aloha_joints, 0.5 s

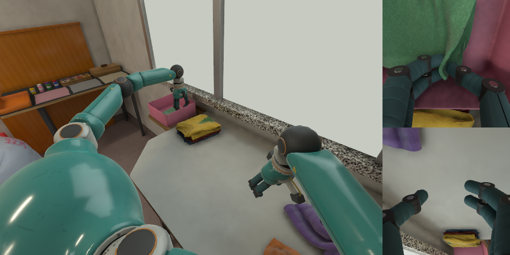R joints 118 98 -66 122 -73 75 76, 485 -239 128, 22 26 -94, -91 39 -10, 50, tips 0 -34 145, 12 33 146, -12 33 146. L joints 124 71 -93 50 -73 85 6, 667 427 49, 3 -1 -100, 100 1 3, 0, tips 0 8 144, 12 -9 145, -12 -9 145. Torso joints 273. Base. Camera 106 -402 598, 49 67 -56, 77 -63 -8
[2.166, 1.233, -1.626, 0.870, -1.280, 1.490, 0.104, 0.00, 0.000, 0.008, 0.144, 0.012, -0.009, 0.145, -0.012, -0.009, 0.145, 2.064, 1.718, -1.158, 2.135, -1.269, 1.311, 1.327, 0.40, 0.000, -0.034, 0.145, 0.012, 0.033, 0.146, -0.012, 0.033, 0.146, 0.273, 0.000, 0.000, 0.000]

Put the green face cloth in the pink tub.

[2.141, 1.224, -1.624, 0.863, -1.279, 1.466, 0.099, 0.00, 0.000, 0.006, 0.143, 0.012, -0.009, 0.145, -0.012, -0.007, 0.145, 2.063, 1.717, -1.158, 2.135, -1.270, 1.311, 1.327, 0.40, 0.000, -0.034, 0.145, 0.012, 0.032, 0.146, -0.012, 0.033, 0.146, 0.273, 0.000, 0.000, 0.000]
